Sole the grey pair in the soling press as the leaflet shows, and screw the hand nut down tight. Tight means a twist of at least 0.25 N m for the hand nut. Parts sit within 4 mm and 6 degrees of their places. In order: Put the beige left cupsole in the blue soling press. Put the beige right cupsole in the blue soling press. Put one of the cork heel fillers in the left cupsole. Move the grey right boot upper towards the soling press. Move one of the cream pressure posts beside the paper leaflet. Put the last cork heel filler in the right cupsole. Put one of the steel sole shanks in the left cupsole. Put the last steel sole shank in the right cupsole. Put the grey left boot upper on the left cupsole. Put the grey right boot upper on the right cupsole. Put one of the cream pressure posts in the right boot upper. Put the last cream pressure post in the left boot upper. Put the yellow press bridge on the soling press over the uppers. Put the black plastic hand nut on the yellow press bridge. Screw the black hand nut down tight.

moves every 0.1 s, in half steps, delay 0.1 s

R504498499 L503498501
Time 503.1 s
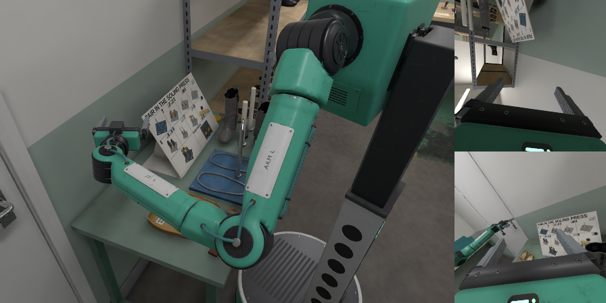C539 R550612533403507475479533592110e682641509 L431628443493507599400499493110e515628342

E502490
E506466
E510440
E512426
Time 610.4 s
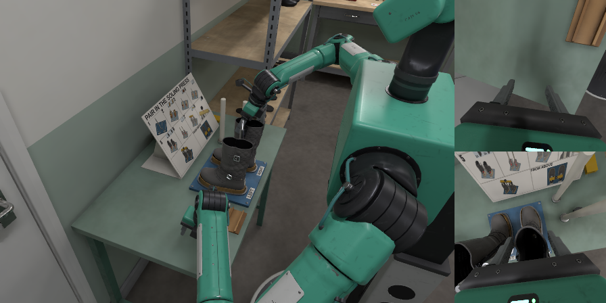C539 R521673506465593511540504591074e617609550 L483710399475595519591530471067e507668297

R503420518502500499500
R505426536503498498480
R508442564502496496500
R511462587
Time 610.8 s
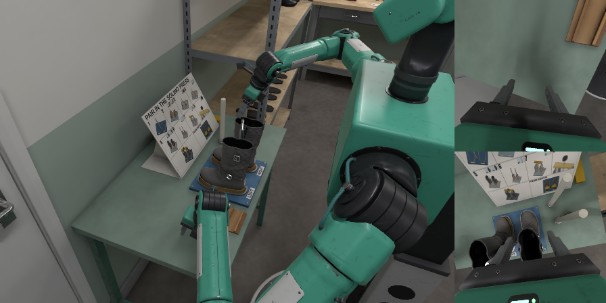C539 R522657510465593512539503592064e621605551 L483710399475595519591530471067e507668297

R511484597502496499500
R512500599503496498500
R510518593502498496500
R509530581500498497500
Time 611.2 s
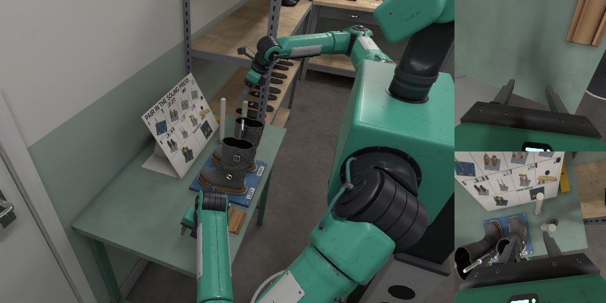C539 R524652531467594512537501593054e632602550 L483710399475595519591530471067e507668297

R507538552502498499500
R505536524503498500500
R504522505
hold
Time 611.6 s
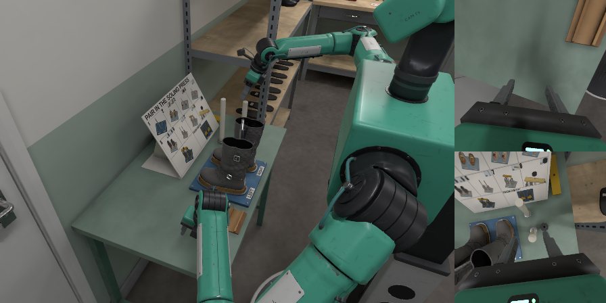C539 R526660544468594512535500594054e635602549 L483710399475595519591530471067e507668297

hold
hold
R503514498
R505530496498500501500
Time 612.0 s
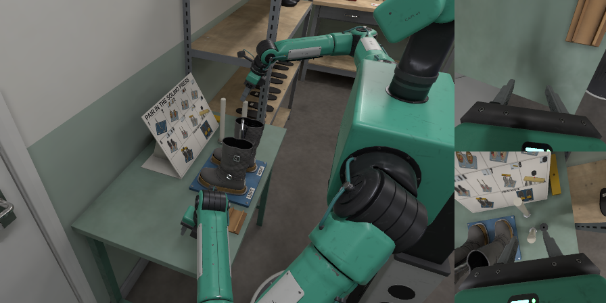C539 R526661544468594512535500594054e635602549 L483710399475595519591530471067e507668297

R505538496
R502536496
R500530497
R500520497
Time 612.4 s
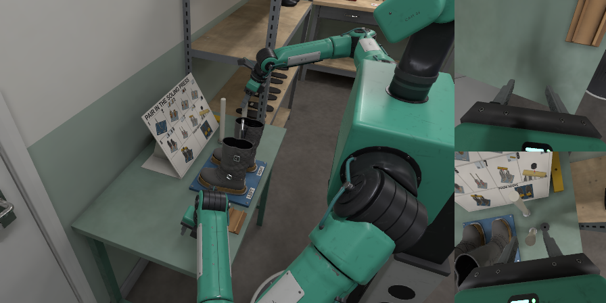C539 R526670544468594511535501594054e635603549 L483710399475595519591530471067e507668297

R502510496
hold
hold
R500496497500500500460
R500496497500500500460
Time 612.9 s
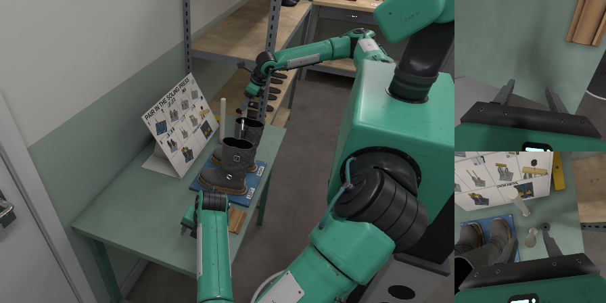C539 R526672544468594511535501594054e635604549 L483710399475595519591530471067e507668297

R502496499500500500460
R502496499500500500467
hold
hold
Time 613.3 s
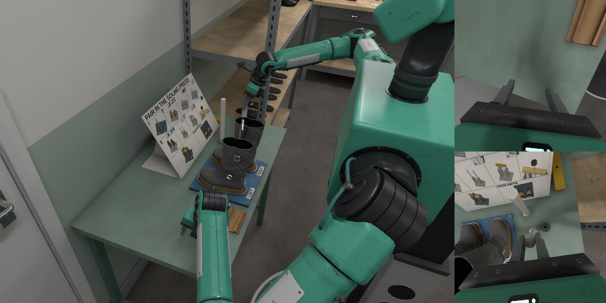C539 R526672544468594511535501594021e635604549 L483710399475595519591530471067e507668297

hold
R500486497
R500472497
R500452497
R502442496
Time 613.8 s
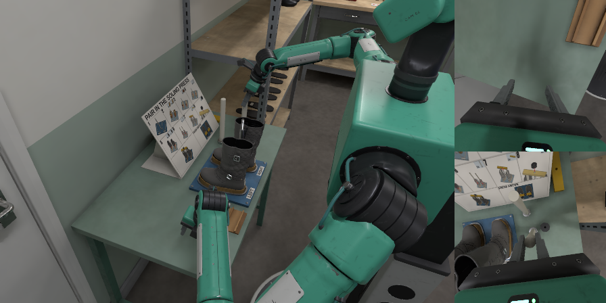C539 R526669544468594511535501594021e635603549 L483710399475595519591530471067e507668297

R502458496
R502482499
Re494496502
hold
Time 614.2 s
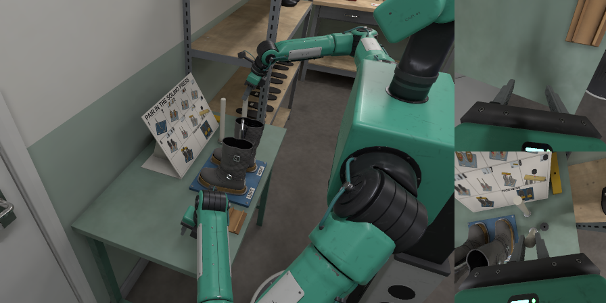C539 R526662544468594511535501594021e636602549 L483710399475595519591530471067e507668297

hold
R502472496
R502446493
R503420488
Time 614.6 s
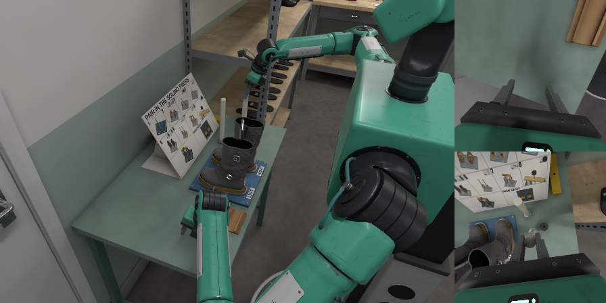C539 R526659544468594511535501594021e636601549 L483710399475595519591530471067e507668297

R503406480503500500500
R504398469
R504398459
R506400455
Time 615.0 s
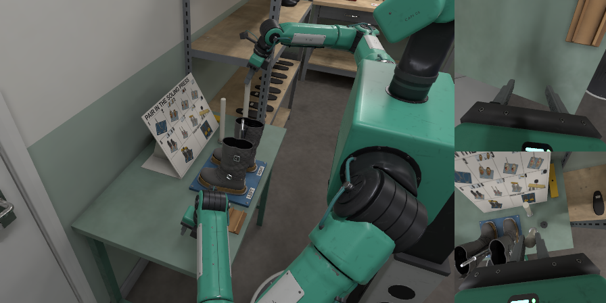C539 R527639539468594512535500594021e635599549 L483710399475595519591530471067e507668297

R505402451e471482505 Le498500501
R503404448
R501404442
R498414431
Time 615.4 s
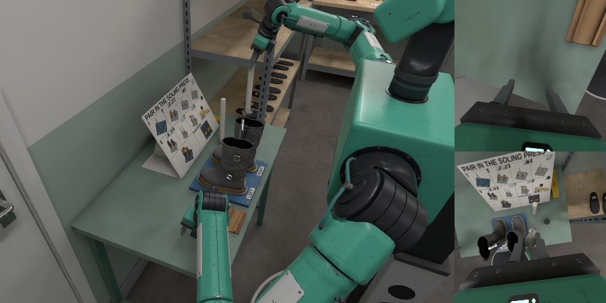C539 R528619529468594511535500594021e630596550 L483710399475595519591530471067e507668297

R496426422
R494450412503500500500
R494474409
R497502430
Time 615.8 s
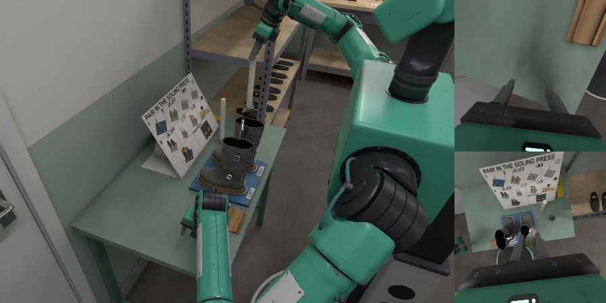C539 R527606512468594512535500594021e617592551 L483710399475595519591530471067e507668297

R500518457
R503516480
hold
hold
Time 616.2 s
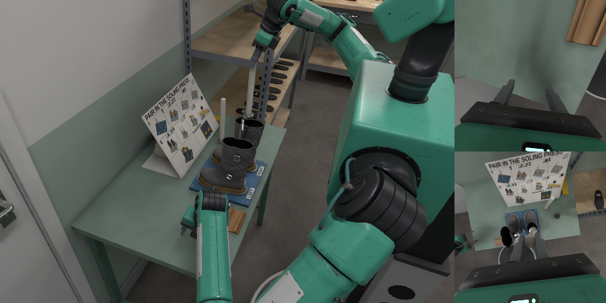C539 R527609504468594512535500594021e611592551 L483710399475595519591530471067e507668297

hold
R502508496498500501500
R505522494
R506536495498500501500
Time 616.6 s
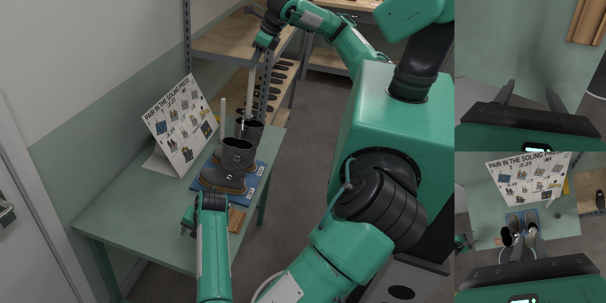C539 R526610504468594511535501594021e611592551 L483710399475595519591530471067e507668297

R505546496e518510501
R502560496e516514501
R502570493e513518500
R502580493
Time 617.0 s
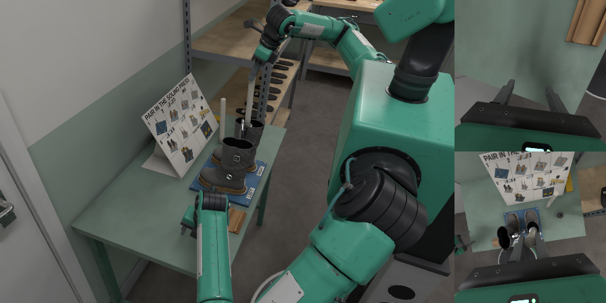C539 R527623503467594511535501594021e615595551 L483710399475595519591530471067e507668297

R502582493
R504584495499500498500
R502584493
R501576494
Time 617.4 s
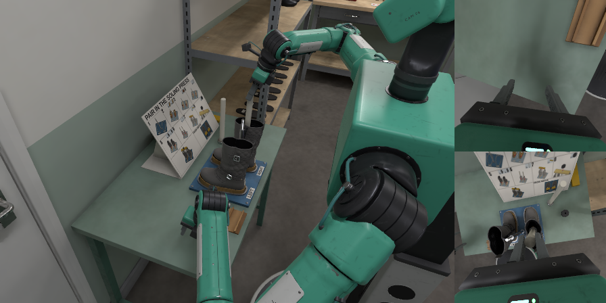C539 R527642503468594511535501594021e618600551 L483710399475595519591530471067e507668297

R501570494
R502558496
R504546495
R504532495
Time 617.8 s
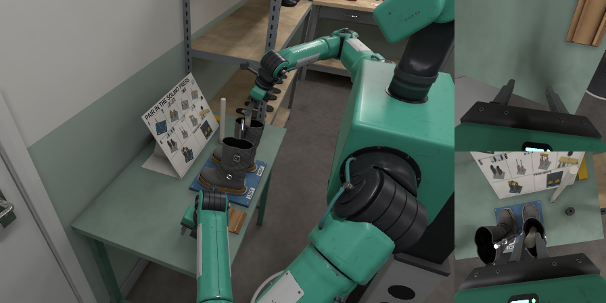C539 R526657502468594511535501594021e619605551 L483710399475595519591530471067e507668297

R502522496
R500510497e496498501
hold
R503496498
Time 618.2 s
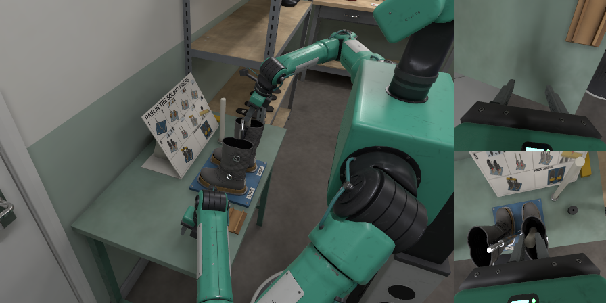C539 R526662502468594511535501594021e619606551 L483710399475595519591530471067e507668297

R503496498
hold
R500502500
R500508500
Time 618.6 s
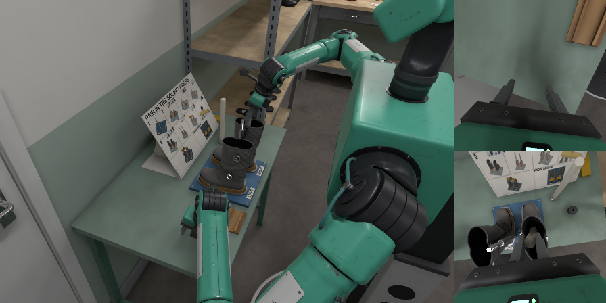C539 R526662502468594511535501594021e619606551 L483710399475595519591530471067e507668297

R502508499
R502506499
hold
hold
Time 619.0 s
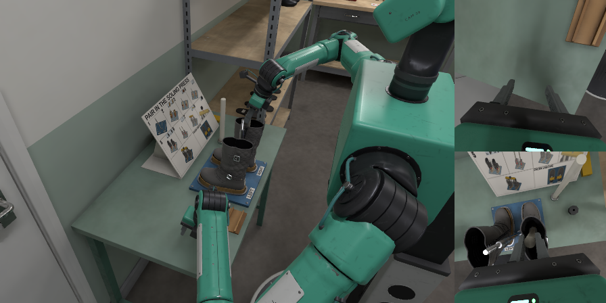C539 R526664503468594511535501594021e619607551 L483710399475595519591530471067e507668297

R500502497500500500513
hold
hold
hold
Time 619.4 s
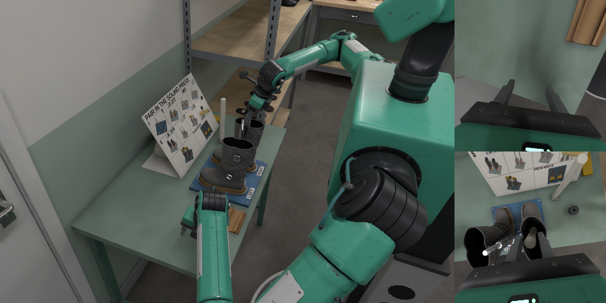C539 R526664502468594511535501594034e618607551 L483710399475595519591530471067e507668297

R503490498
R502476499
R502458499
R502440499
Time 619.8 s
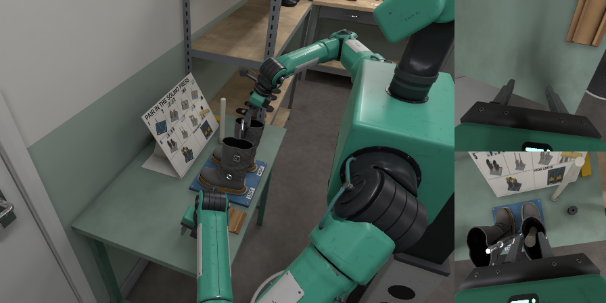C539 R526661503468594511535501594034e619606551 L483710399475595519591530471067e507668297

R494430509
R483430528
R470446553503502500520
R458470577
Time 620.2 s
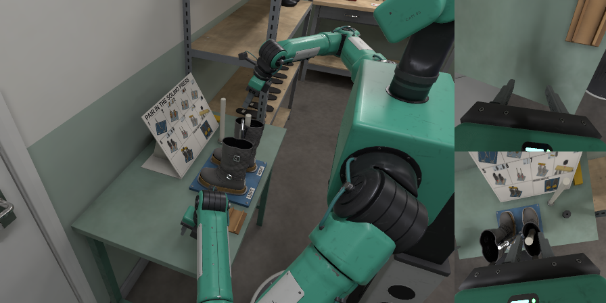C539 R524647507468594511535501594035e619603551 L483710399475595519591530471067e507668297

R451492587501500502500
R450506590e493498500
R452520589e488498501
R452530586e483508500
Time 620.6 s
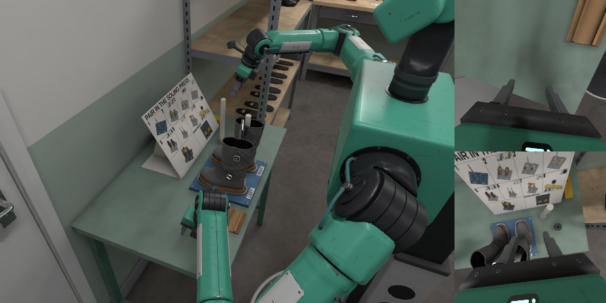C539 R513646526467594512536501593054e618602551 L483710399475595519591530471067e507668297

R454540582e480516500
R460548576502500503500e477512500
R471550557e479516499
R483546530e486518498
